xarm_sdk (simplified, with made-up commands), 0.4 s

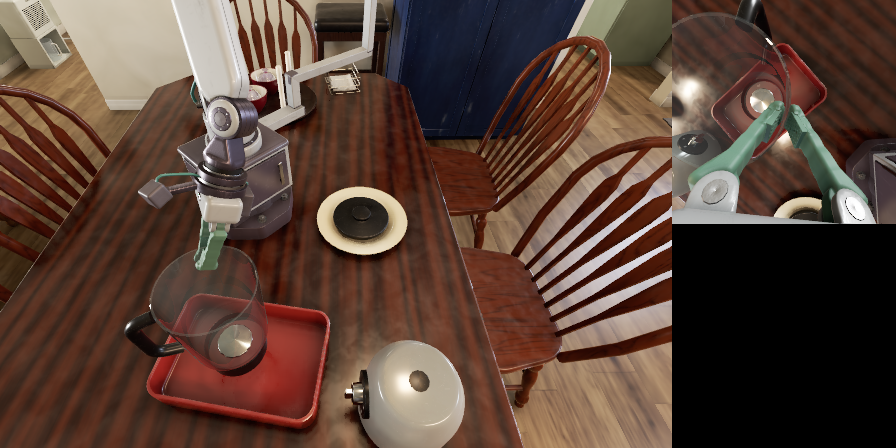R 270 -226 261, 3 -48 -88, -93 32 -20, 2. Camera 611 -297 676, -45 47 -76, 72 70 0
arm.set_servo_cartesian([270.1, -226.5, 260.9, -166.9, -25.9, -114.8])
arm.set_gripper_position(21)

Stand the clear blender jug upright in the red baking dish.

arm.set_servo_cartesian([269.9, -226.4, 236.5, -165.4, -26.4, -115.5])
arm.set_gripper_position(0)
